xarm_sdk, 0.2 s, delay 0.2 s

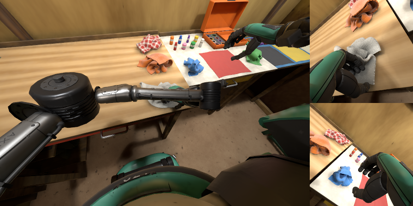R 433 -447 1013, 34 3 -94, 93 11 34, 40, tips 15 19 124, 21 74 125, 4 75 125, -12 75 121, -28 77 109. L 358 -201 836, 2 1 -100, -96 -28 -2, 31, tips 15 -23 124, 21 -69 125, 4 -70 125, -13 -70 122, -28 -73 110. Base. Head -17 49. Camera 143 -23 1241, 50 -20 -85, -29 -96 5
right.set_servo_cartesian([432.7, -446.7, 1013.3, 159.8, 0.5, 96.5])
right.set_gripper_position(353)
right.move_thumb(15.0, 19.4, 123.8)
right.move_index(21.2, 74.0, 125.0)
right.move_middle(4.1, 74.5, 125.0)
right.move_ring(-12.4, 74.6, 121.4)
right.move_little(-27.9, 76.9, 109.3)
left.set_servo_cartesian([358.3, -200.5, 836.4, -178.9, 0.1, -73.9])
left.set_gripper_position(278)
left.move_thumb(14.7, -23.4, 124.2)
left.move_index(20.8, -69.3, 125.0)
left.move_middle(4.0, -70.2, 124.6)
left.move_ring(-12.7, -70.4, 121.7)
left.move_little(-27.7, -72.7, 109.5)
base.move(0.0, 0.0, 0.0)
head.move(-17.2, 48.6)

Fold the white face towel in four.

right.set_servo_cartesian([433.7, -447.4, 1012.9, 159.9, 0.5, 96.5])
right.move_thumb(15.1, 19.3, 123.8)
right.move_index(21.2, 74.1, 125.0)
right.move_middle(4.1, 74.6, 125.0)
right.move_little(-27.9, 77.0, 109.3)
left.set_servo_cartesian([360.8, -199.7, 831.0, -180.1, 0.3, -73.9])
left.set_gripper_position(0)
left.move_thumb(18.4, -57.2, 112.3)
left.move_index(20.7, -51.6, 119.8)
left.move_middle(4.0, -61.0, 122.3)
left.move_ring(-12.7, -64.8, 121.7)
left.move_little(-27.7, -68.0, 109.5)
base.move(-0.1, -0.1, 0.0)
